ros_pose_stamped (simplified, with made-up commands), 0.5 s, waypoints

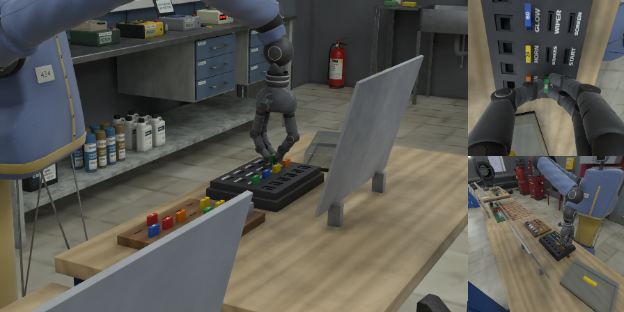R 741 71 78, -2 0 -100, -97 25 2, 5, tips 0 -14 177, 15 13 178, -15 13 178. Base. Camera 1141 -1852 624, -25 93 -27, 97 26 1
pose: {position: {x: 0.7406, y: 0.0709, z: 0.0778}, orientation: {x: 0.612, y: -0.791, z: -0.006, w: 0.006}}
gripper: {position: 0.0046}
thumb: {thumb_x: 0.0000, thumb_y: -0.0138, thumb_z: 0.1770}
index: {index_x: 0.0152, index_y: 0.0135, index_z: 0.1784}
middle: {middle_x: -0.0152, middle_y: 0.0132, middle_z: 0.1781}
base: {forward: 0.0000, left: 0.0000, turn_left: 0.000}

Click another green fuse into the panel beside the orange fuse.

pose: {position: {x: 0.7402, y: 0.0707, z: 0.0640}, orientation: {x: 0.611, y: -0.791, z: -0.006, w: 0.006}}
gripper: {position: 0.0000}
thumb: {thumb_x: 0.0000, thumb_y: 0.0146, thumb_z: 0.1607}
index: {index_x: 0.0152, index_y: -0.0099, index_z: 0.1671}
middle: {middle_x: -0.0152, middle_y: -0.0099, middle_z: 0.1680}
base: {forward: 0.0001, left: 0.0000, turn_left: 0.000}
